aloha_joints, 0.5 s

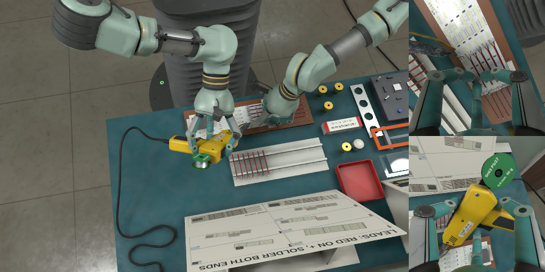R joints 109 13 -119 114 -153 98 26, 565 -73 162, 67 -19 -72, -51 -82 -26, 63, tips 0 -42 146, 33 18 146, -34 20 146. L joints 93 36 -114 109 -108 63 -126, 456 113 23, 0 -25 -97, -100 0 0, 14, tips 0 16 133, 12 -7 132, -13 -7 132. Torso joints 336. Base. Camera 859 -129 951, -38 5 -92, 18 98 -2
[1.615, 0.626, -1.994, 1.904, -1.887, 1.106, -2.195, 0.10, 0.000, 0.016, 0.133, 0.012, -0.007, 0.132, -0.013, -0.007, 0.132, 1.906, 0.232, -2.078, 1.986, -2.670, 1.705, 0.456, 0.45, 0.000, -0.042, 0.146, 0.033, 0.018, 0.146, -0.034, 0.020, 0.146, 0.336, 0.000, 0.000, 0.000]

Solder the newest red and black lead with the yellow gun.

[1.580, 0.691, -1.953, 1.905, -1.830, 1.041, -2.262, 0.09, 0.000, 0.015, 0.133, 0.012, -0.007, 0.132, -0.012, -0.007, 0.133, 1.900, 0.226, -2.082, 1.986, -2.675, 1.708, 0.463, 0.34, 0.001, -0.012, 0.137, 0.005, -0.010, 0.129, -0.018, 0.009, 0.140, 0.337, 0.000, 0.000, 0.000]
